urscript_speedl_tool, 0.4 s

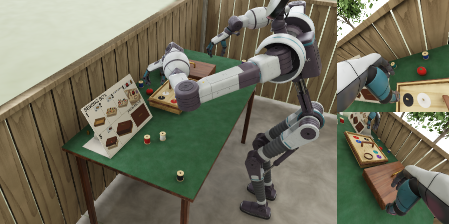R 357 994 2122, 0 100 0, -100 0 -7, 58, tips 21 19 153, 30 97 155, 5 97 155. L -74 990 1710, 1 100 1, 100 -1 -7, 58, tips 21 -19 153, 30 -97 155, 6 -97 155. Base. Camera 1158, 0 58 81, 100 -1 0

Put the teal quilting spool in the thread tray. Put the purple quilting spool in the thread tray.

speedl(in_tool([-0.090, -0.173, 0.018, 0.02, 0.00, 0.45]), a=5) # right
rq_move(131) # right
set_thumb([0.000, 0.000, 0.000]) # right
set_index([0.000, 0.000, 0.000]) # right
set_middle([0.000, 0.000, 0.000]) # right
speedl(in_tool([0.054, -0.128, 0.015, 0.01, 0.00, -0.40]), a=5) # left
rq_move(129) # left
set_thumb([0.000, 0.000, 0.000]) # left
set_index([0.000, 0.000, 0.000]) # left
set_middle([0.000, 0.000, 0.000]) # left
set_base([0.000, 0.000, 0.000])
